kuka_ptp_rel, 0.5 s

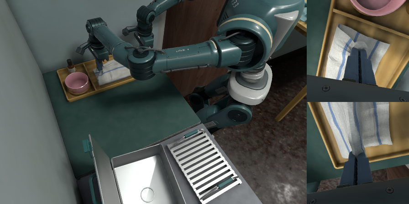R joints 78 -7 -89 69 77 -85 22, 450 121 890, 4 4 -100, 81 -59 0, 2. L joints 81 39 -89 68 -100 83 -90, 577 297 888, 3 7 -100, 87 -50 -1, 2. Torso joints 401. Base. Camera 72 859 1617, 22 -55 -80, -89 -44 6

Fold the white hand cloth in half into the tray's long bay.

R: PTP_REL {A1 -4.23, A2 0.58, A3 -2.06, A4 -6.17, A5 -3.02, A6 4.82, A7 -5.95}
R: GRIP(5.2)
L: PTP_REL {A1 -4.16, A2 -8.64, A3 -0.55, A4 -13.42, A5 -0.78, A6 -5.34, A7 -4.06}
L: GRIP(0.3)
